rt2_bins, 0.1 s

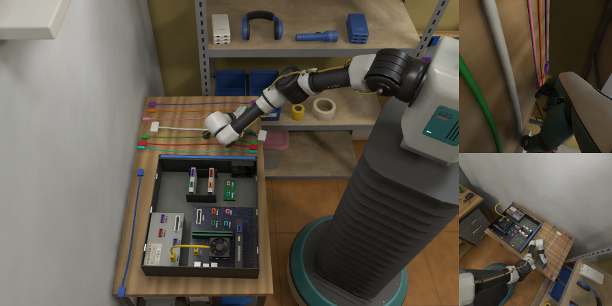R -60 -597 13, -39 66 -64, -86 -51 0, 46, tips 10 3 123, 15 84 125, 6 44 74, -10 40 66, -22 39 60. Base. Camera 868 -153 1215, -51 -30 -81, -51 86 0

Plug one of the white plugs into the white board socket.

0 128 128 127 128 128 128 182 128 130 128 128 129 128 128 128 128 128 128 128 128 128 127 128 128 128
